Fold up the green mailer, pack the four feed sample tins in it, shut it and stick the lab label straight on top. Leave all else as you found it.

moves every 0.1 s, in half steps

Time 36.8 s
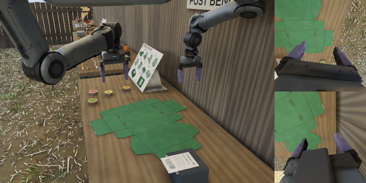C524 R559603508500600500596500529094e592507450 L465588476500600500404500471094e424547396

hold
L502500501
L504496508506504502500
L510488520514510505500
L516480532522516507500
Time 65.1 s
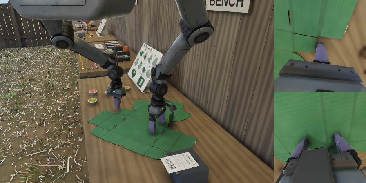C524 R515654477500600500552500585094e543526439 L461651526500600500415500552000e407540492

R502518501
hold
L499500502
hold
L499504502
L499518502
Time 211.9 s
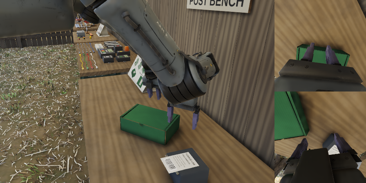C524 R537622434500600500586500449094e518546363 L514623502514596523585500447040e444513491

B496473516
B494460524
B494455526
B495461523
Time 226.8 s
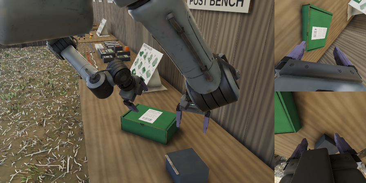C524 R544622427500600500590500457094e533546354 L494603453535577554540436565094e414546467

L483476489e562428554
L490482490e537454528
Le513482510
hold
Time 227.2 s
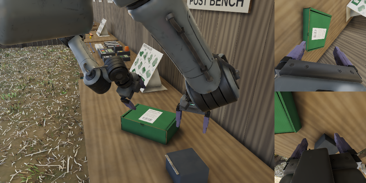C524 R544622426500600500590500457094e532546354 L492600452533577554541436565094e423535474

hold
hold
hold
hold
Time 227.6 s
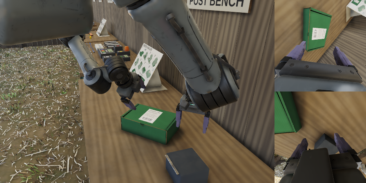C524 R544622426500600500590500457094e533546354 L492600452533577554541436565094e423536474

hold
hold
hold
hold
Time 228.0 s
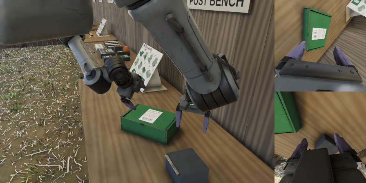C524 R544622427500600500590500457094e533546354 L492600452533577554541436565094e423536474

done
